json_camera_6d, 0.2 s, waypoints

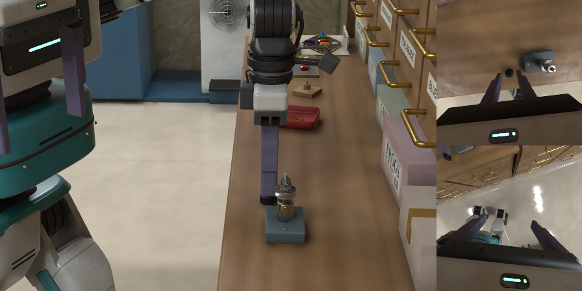R -223 -28 912, 1 92 40, -49 35 -79, 128. L 79 54 1129, 1 92 40, -6 40 -91, 42. Camera 1400, -1 -92 -40
{"right": {"position": [-0.223, -0.028, 0.912], "rotation": [0.870, 0.187, -0.456, -0.492, 0.355, -0.795], "gripper": 0.128}, "left": {"position": [0.079, 0.054, 1.129], "rotation": [0.998, 0.016, -0.063, -0.064, 0.401, -0.914], "gripper": 0.042}}

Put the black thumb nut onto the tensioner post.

{"right": {"position": [-0.223, -0.028, 0.912], "rotation": [0.865, 0.191, -0.464, -0.501, 0.353, -0.790], "gripper": 0.128}, "left": {"position": [0.078, 0.073, 1.137], "rotation": [0.998, 0.016, -0.063, -0.064, 0.399, -0.915], "gripper": 0.042}}
